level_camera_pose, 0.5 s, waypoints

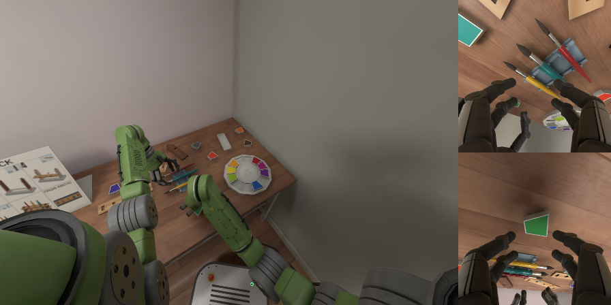R -149 652 283, -27 93 23, -63 1 -77, 60, tips 18 -38 147, 18 38 147, -18 38 147, -18 -38 147. L -277 618 397, 37 92 -11, 30 -1 95, 61, tips 18 38 147, 18 -38 146, -18 -38 146, -18 38 146. Base. Camera 709, 0 75 66, 100 0 0
R463663321473593523437501423060t500500500i500500500m500500500r500500500 L431655349537592489530499595061t500500500i500500500m500500500r500500500 B500500500

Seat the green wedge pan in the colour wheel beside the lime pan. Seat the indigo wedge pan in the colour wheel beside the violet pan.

R462663321472593522438500422060t500499500 L384656346536593507480500598061
